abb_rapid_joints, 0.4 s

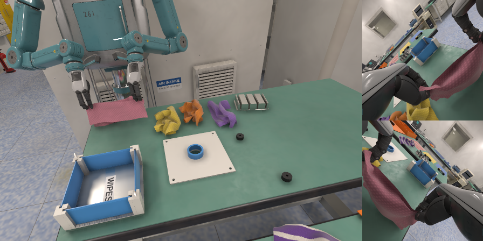R joints 18 30 -59 123 -3 -85 60, 351 -97 120, 0 0 -100, 100 7 0, 0, tips 14 36 125, 21 48 125, 4 49 126. L joints 3 18 -42 123 -11 -84 42, 349 97 122, 0 1 -100, -100 6 0, 0, tips 16 -39 123, 21 -54 125, 4 -54 124. Torso joints 436. Base. Camera 1102 175 503, -81 10 -57, 18 98 -8
T_ROB_R: MoveAbsJ [18.2,29.6,-58.9,122.9,-3.3,-84.9,60.1], vmax, fine, tool0;
T_ROB_R: g_MoveTo 0.0;
T_ROB_R: Set_thumb [13.8,35.7,124.9];
T_ROB_R: Set_index [21.3,48.4,125.0];
T_ROB_R: Set_middle [3.5,48.8,125.8];
T_ROB_L: MoveAbsJ [3.3,17.9,-42.0,123.4,-11.1,-83.8,41.5], vmax, fine, tool0;
T_ROB_L: g_MoveTo 0.0;
T_ROB_L: Set_thumb [16.2,-39.2,123.0];
T_ROB_L: Set_index [21.2,-53.9,124.6];
T_ROB_L: Set_middle [4.2,-53.5,123.9];
Set_torso [435.6];
Set_base [0.0,0.0,0.0];

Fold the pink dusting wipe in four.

T_ROB_R: MoveAbsJ [17.6,29.8,-58.9,127.7,-3.6,-89.4,59.9], vmax, fine, tool0;
T_ROB_R: Set_thumb [16.8,55.4,117.9];
T_ROB_R: Set_index [19.6,36.9,120.2];
T_ROB_R: Set_middle [4.4,42.8,122.7];
T_ROB_L: MoveAbsJ [2.9,18.2,-42.7,128.2,-11.7,-88.3,41.2], vmax, fine, tool0;
T_ROB_L: Set_thumb [16.3,-50.5,118.8];
T_ROB_L: Set_index [20.5,-45.9,121.5];
T_ROB_L: Set_middle [4.5,-51.4,123.2];
